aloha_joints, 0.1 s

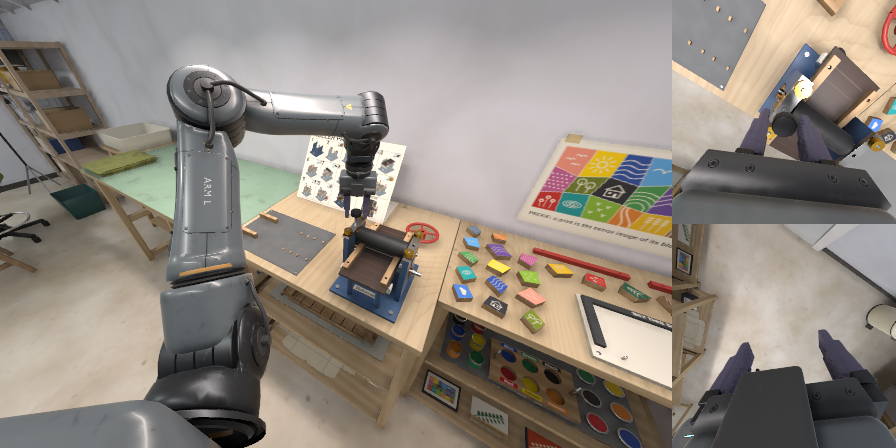R joints -18 139 35 110 -79 45 138, 420 -330 260, 0 0 -100, 0 -100 0, 94. L joints 10 136 -25 96 -74 44 -15, 296 632 231, 0 0 -100, 97 -22 0, 40. Torso joints 557. Base. Head 83 36. Camera 171 87 602, 10 80 -59, 99 -12 0
[0.168, 2.374, -0.428, 1.670, -1.285, 0.764, -0.260, 0.43, -0.315, 2.420, 0.613, 1.916, -1.372, 0.787, 2.403, 1.00, 0.557, 0.000, 0.000, 0.000, 1.449, 0.636]

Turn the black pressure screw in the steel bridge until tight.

[0.166, 2.377, -0.431, 1.672, -1.280, 0.766, 0.222, 0.43, -0.315, 2.419, 0.613, 1.917, -1.371, 0.786, 2.404, 1.00, 0.557, 0.000, 0.000, 0.000, 1.448, 0.637]
